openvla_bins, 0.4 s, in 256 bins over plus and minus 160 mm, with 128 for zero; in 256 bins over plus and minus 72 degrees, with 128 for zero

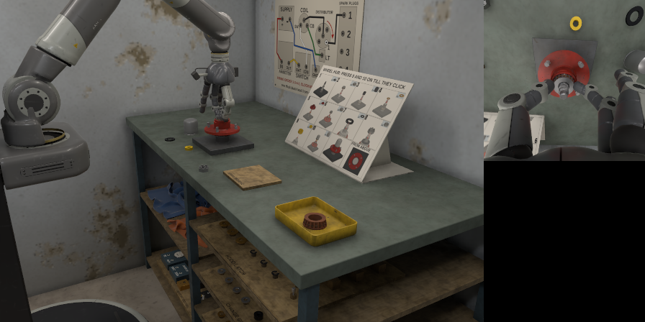R -71 -164 1507, 1 94 35, -46 -31 83, 34, tips 0 -31 176, 30 99 175, 0 27 178, -30 98 175. Base. Camera 484, -1 -94 -35

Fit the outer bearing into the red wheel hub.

128 128 128 128 128 128 247 128 72 130 128 145 117 128 188 134 128 146 116 128 128 128
